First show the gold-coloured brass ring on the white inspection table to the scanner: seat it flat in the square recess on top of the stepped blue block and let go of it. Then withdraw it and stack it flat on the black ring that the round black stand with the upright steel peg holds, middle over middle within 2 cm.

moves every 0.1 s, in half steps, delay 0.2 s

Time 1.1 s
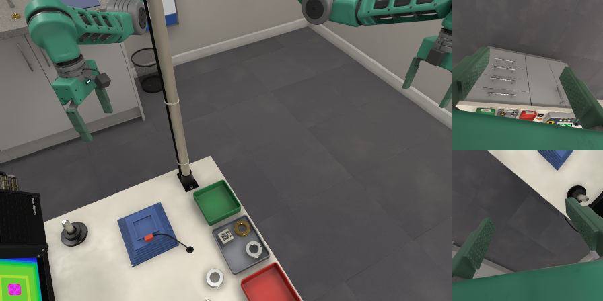C549 R418640392509599487482489402104e424616485 L636645420494598483547487413104e574612492

hold
B500497503
B499491510
B497481521
B496471531
B495462541
B494455549
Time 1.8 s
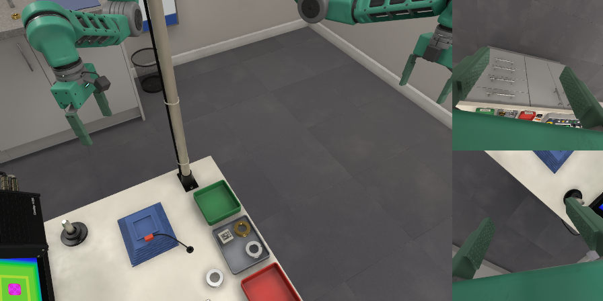C549 R418640387510599488488489401104e418616480 L634644427495598482552487416104e568612496

B494448557
B494442563
B494437568
B493434573
B493433574
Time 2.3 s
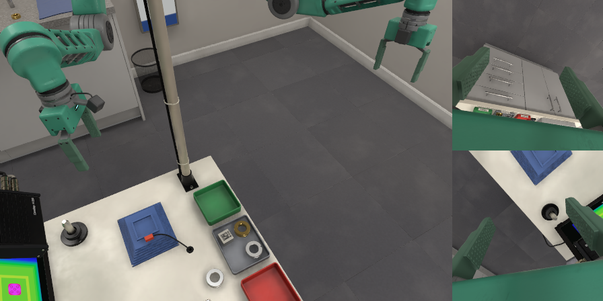C549 R420640365512599490510489401104e399616456 L621644451499598482569487429104e542612504

B493431576
B494432574
B494433573
B494437569
B494442564
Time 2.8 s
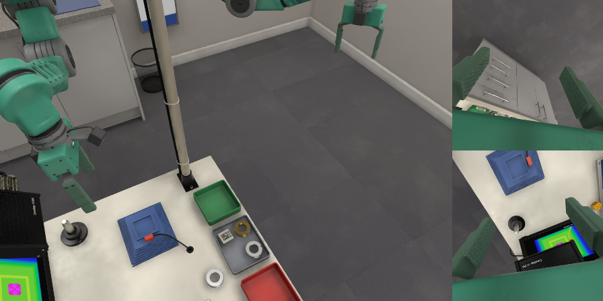C549 R427640341514599494534489407104e386616428 L600645475504598482585487449104e514612507

B494448557
B494455550
B495463541
B496472531
B498480521
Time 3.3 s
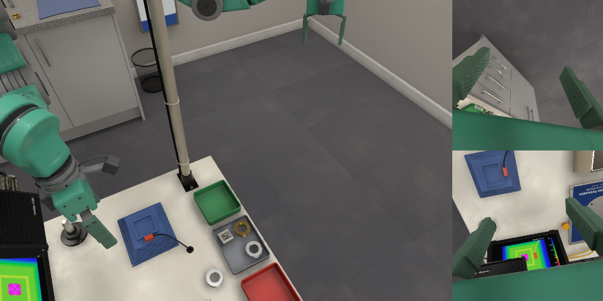C549 R439640322515599497555489417104e378616394 L577645492508598483594487470104e482612503

B499490511
hold
hold
hold
hold
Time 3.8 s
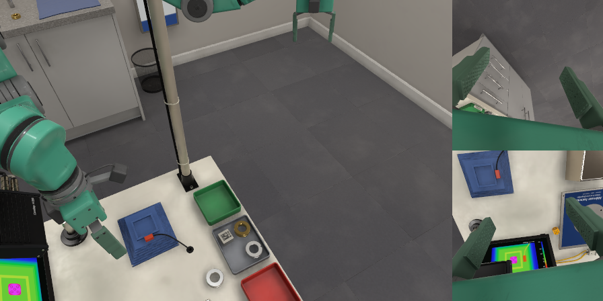C549 R442640319515599498558489419104e378616388 L572644495509598484596487474104e477612501

hold
R501502501500500500460
R512506505501504499460
R525514511501508496460
R544528520502516494500
R560540529504522490460
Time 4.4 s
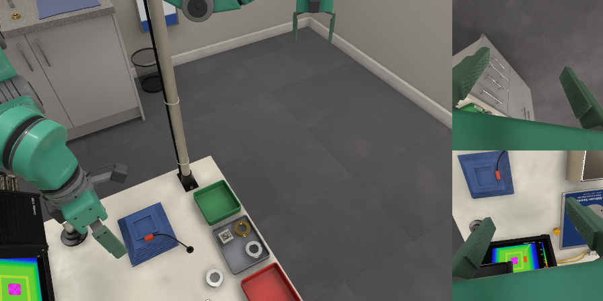C549 R443640320516599498557489419103e378617388 L572645495509598484596487474104e477612501

R571548534505526488462
R577550537506526487500
R582552538506528487500
R583552539505530486500
R580552539505530486500
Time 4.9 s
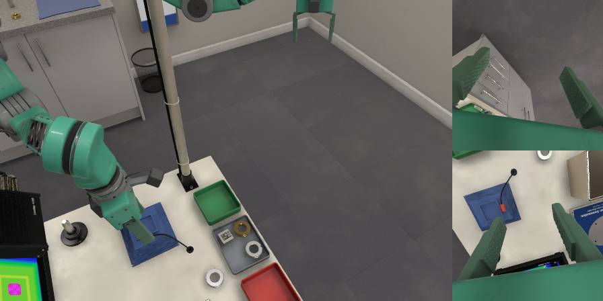C549 R461652328524597498537489408058e379628386 L572645495509598484596487474104e477612501

R579552538505528486500
R580552536505528486500
R583552536505528486500
R582552538505528486500
R580552536506530487500
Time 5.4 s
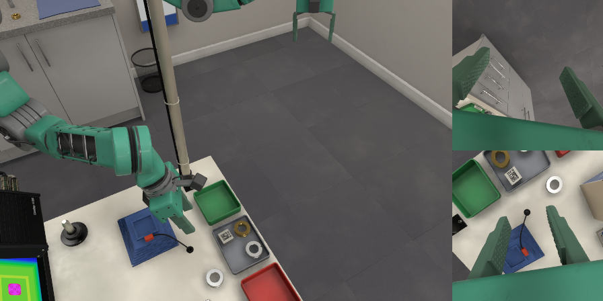C549 R480665338533594495513490401051e380632386 L572645495509598484596487474104e477612501

R579552535506530487500
R578554532505528486500
R567558527505526486500
R553560518503524487500
R533550508504518490500
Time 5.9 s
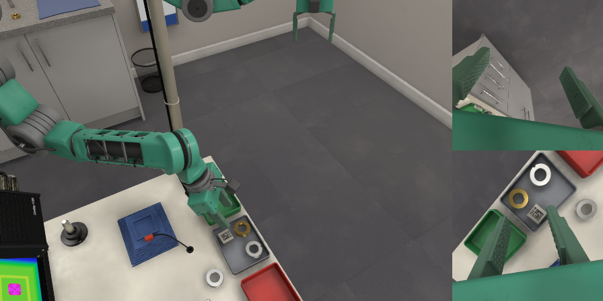C549 R501679347542590490485496401051e386635383 L572645495509598484596487474104e477612501

R517536502502512494500
R505518497
hold
R499498499500500497500
R500500500
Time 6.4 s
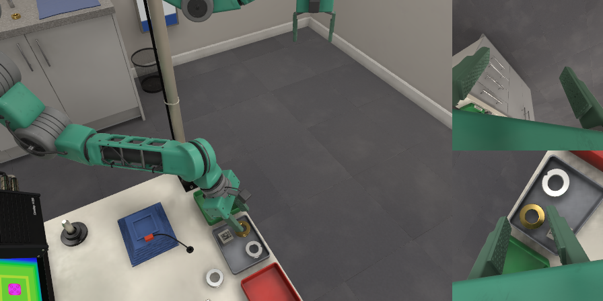C549 R509690350546588486471500404051e389637383 L572645495509598484596487474104e477612501

hold
R501502499
R503516497500502500500
R504532496499506501500
R505538497
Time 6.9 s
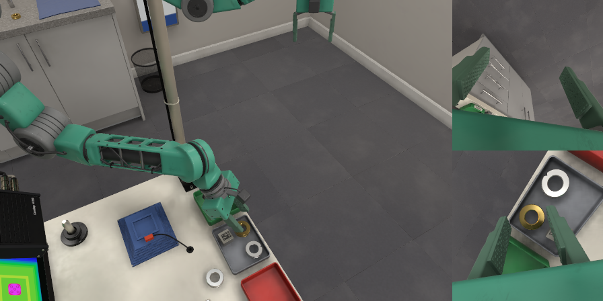C549 R510691350547587486470500404051e389637383 L572645495509598484596487474104e477612501

R505534497500504500500
R503528497
R501518499
R501510499
hold
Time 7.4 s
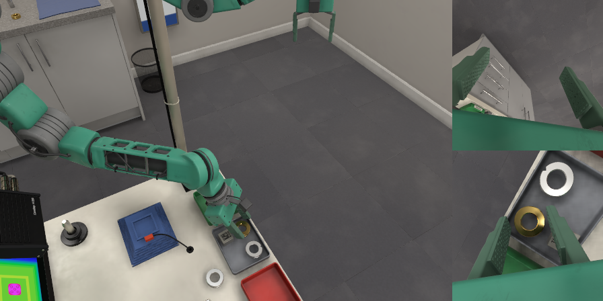C549 R511699349546588484467500406051e391637383 L572645495509598484596487474104e477612501

hold
hold
R500500500500500500460
R500500500500500500460
R500500500500500500460
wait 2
R500500500500500500460
